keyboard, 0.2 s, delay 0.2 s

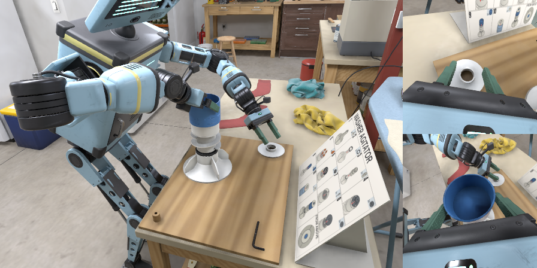R -20 397 853, 43 63 65, 83 0 -55, 108. L 254 610 962, 46 61 -65, -82 1 -57, 60. Camera 1443, -3 51 86, 100 5 0

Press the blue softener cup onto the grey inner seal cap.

R> x14 L> f5
